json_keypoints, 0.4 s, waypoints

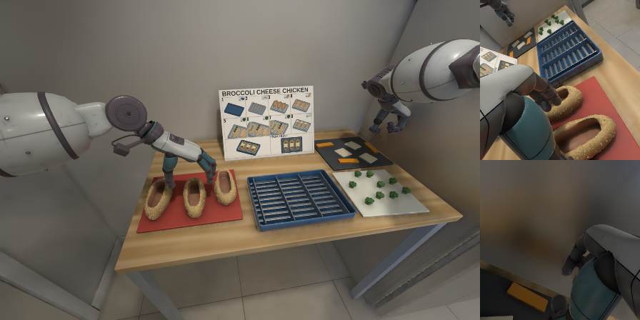R 840 -735 965, 0 -1 -100, -11 -99 1, 21, tips 24 30 133, 25 87 135, 8 54 93. L 666 80 964, -1 0 -100, -8 100 0, 96, tips 21 0 154, 30 -116 155, 6 -116 155. Base. Camera 232 -13 1370, 78 -11 -61, -14 -99 0
{"right": {"points": [840.6, -734.6, 1085.3, 842.6, -715.3, 965.1, 838.3, -755.6, 965.4], "thumb": [24.0, 29.6, 133.1], "index": [25.2, 86.8, 135.1], "middle": [8.5, 54.5, 93.3]}, "left": {"points": [667.2, 79.6, 1084.5, 661.6, 138.0, 964.7, 671.3, 22.2, 964.2], "thumb": [21.1, 0.3, 153.5], "index": [29.9, -116.3, 154.5], "middle": [5.9, -116.5, 154.6]}, "base": [0.0, 0.0, 0.000]}

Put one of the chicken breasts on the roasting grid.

{"right": {"points": [840.6, -734.6, 1085.3, 842.7, -715.1, 965.2, 838.3, -755.7, 965.5], "thumb": [24.0, 29.9, 133.0], "index": [25.1, 86.7, 134.3], "middle": [8.7, 54.5, 93.7]}, "left": {"points": [664.2, 78.9, 1065.2, 659.7, 127.6, 945.5, 666.9, 31.3, 945.0], "thumb": [21.3, -6.9, 153.6], "index": [29.9, -105.3, 154.5], "middle": [6.0, -106.3, 154.6]}, "base": [0.1, 0.0, 0.000]}
